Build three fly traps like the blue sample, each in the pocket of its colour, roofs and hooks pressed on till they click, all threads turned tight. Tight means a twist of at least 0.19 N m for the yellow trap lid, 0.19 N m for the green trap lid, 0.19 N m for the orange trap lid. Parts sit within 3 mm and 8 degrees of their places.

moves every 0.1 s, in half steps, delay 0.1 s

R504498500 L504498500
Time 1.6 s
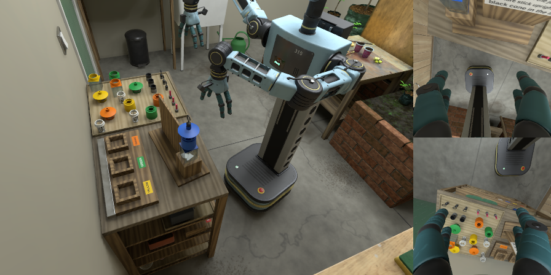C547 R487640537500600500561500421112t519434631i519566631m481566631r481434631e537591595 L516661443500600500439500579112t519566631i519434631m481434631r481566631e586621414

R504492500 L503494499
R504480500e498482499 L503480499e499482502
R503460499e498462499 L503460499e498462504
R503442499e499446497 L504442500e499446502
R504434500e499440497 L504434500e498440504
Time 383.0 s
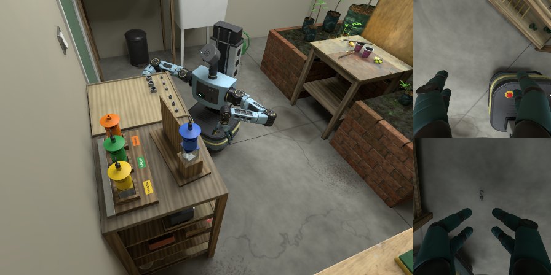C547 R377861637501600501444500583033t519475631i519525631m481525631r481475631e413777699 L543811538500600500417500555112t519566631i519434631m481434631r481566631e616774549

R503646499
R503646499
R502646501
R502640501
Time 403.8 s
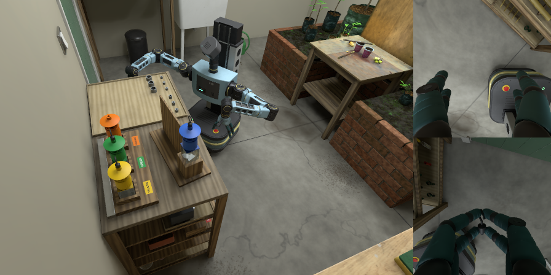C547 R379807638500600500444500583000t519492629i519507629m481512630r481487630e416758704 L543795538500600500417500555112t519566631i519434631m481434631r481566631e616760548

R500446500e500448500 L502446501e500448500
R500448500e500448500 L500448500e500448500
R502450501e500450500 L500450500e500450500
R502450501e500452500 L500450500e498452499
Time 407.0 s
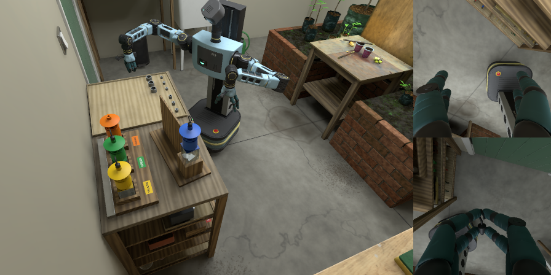C547 R379750638500600500444500583000t519492629i519507629m481512630r481487630e416701704 L543738538500600500417500555112t519566631i519434631m481434631r481566631e616704548

R502450501e500450500 L502450501e500450500
R502452501e500452500 L502450501e498452499
R500454500e500454500 L502454501e500454500
R500452500e500454500 L502454501e498454499
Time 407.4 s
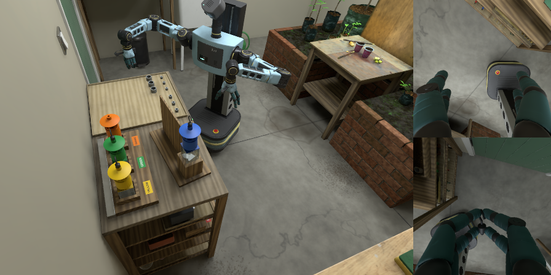C547 R379743638500600500444500583000t519492629i519507629m481512630r481487630e416694704 L543731538500600500417500555112t519566631i519434631m481434631r481566631e616696548

R502452501e500454500 L502454501e498454499
R502452501e500456500 L502454501e498454499
R502454501e500456500 L502454501e498456499
R502456501e500458500 L502456501e498456499
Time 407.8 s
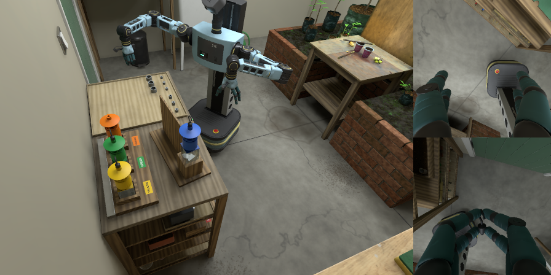C547 R379736638500600500444500583000t519492629i519507629m481512630r481487630e416686704 L543724538500600500417500555112t519566631i519434631m481434631r481566631e616689548

R502458501e500458500 L502458501e498458499
R501456503e500460500 L502458501e499456497
R501456503e500456500 L502456501e500456500
R502456501e500454500 L501458503e500454500
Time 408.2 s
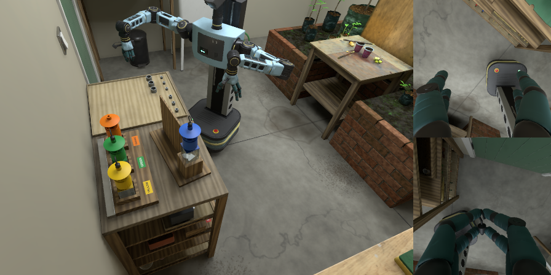C547 R378729638500600500444500583000t519492629i519507629m481512630r481487630e416680704 L543717538500600500417500555112t519566631i519434631m481434631r481566631e616682548

R502462501e500452500 L501464503e502454501
R502470501e500460500 L502472501e502462501
R502478501e500472500 L502480501e500474500
hold
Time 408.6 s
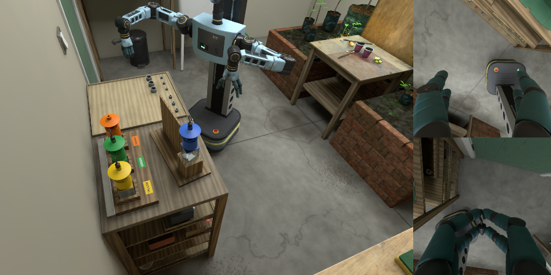C547 R379724638500600500444500583000t519492629i519507629m481512630r481487630e416673704 L543712538500600500417500555112t519566631i519434631m481434631r481566631e616675549

hold
hold
hold
L502496501
R502494501e500496500 L502494501e498494499
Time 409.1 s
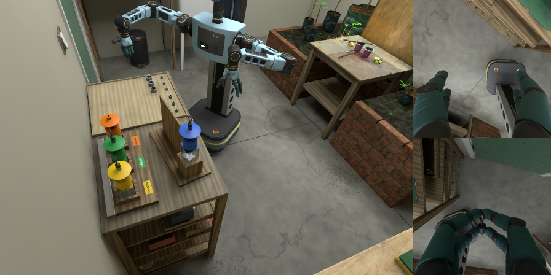C547 R379723638500600500444500583000t519492629i519507629m481512630r481487630e416671704 L543711538500600500417500555112t519566631i519434631m481434631r481566631e616674549

R502486501e500490500 L502486501e498488499
R502476501e500480500 L502478501e498478499
R501466503e500470500 L502468501e498468499
R501458503e500462500 L502458501e498460499
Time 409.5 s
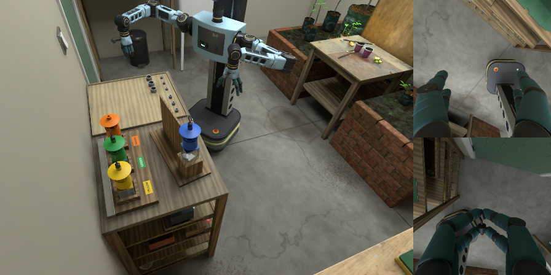C547 R379720638500600500444500583000t519492629i519507629m481512630r481487630e416669704 L543709538500600500417500555112t519566631i519434631m481434631r481566631e616672549

R502448501e498458499 L501448503e499454497
R502438501e498450499 L501440503e497448497
R502434501e498444499 L502436501e497442497
R502434501e498440499 L502434501e498438499
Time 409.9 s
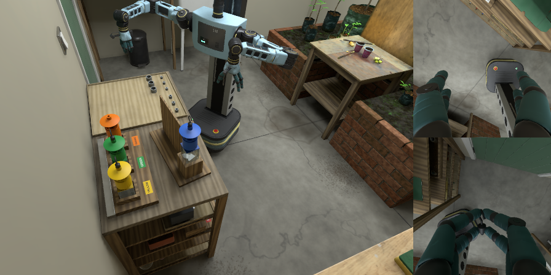C547 R379712638500600500444500583000t519492629i519507629m481512630r481487630e416663704 L543701538500600500417500555112t519566631i519434631m481434631r481566631e616666548

R502434501e498438499 L502434501e498438499
R502434501e498436499 L502434501e498436499
R502436501e500436500 L502436501e498436499
R502434501e500438500 L502436501e498436499
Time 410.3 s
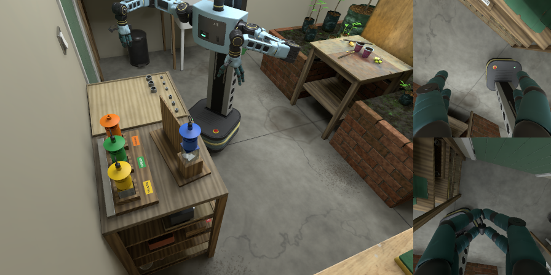C547 R379702638500600500444500583000t519492629i519507629m481512630r481487630e416653704 L543690538500600500417500555112t519566631i519434631m481434631r481566631e616656548

R502438501e500440500 L502440501e500438500
R502438501e500440500 L502438501e498440499
R502442501e500442500 L502442501e500442500
R501444503e500444500 L501444503e498444499
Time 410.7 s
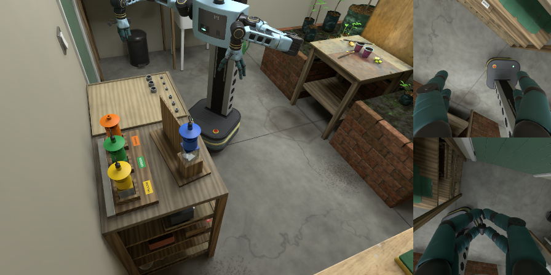C547 R379693638500600500444500583000t519492629i519507629m481512630r481487630e416644704 L543681538500600500417500555112t519566631i519434631m481434631r481566631e616646548

R501444503e500446500 L501446503e498446499
R502444501e500448500 L501444503e498448499
R502448501e498450499 L502448501e500450500
R502448501e498450499 L502448501e500448500
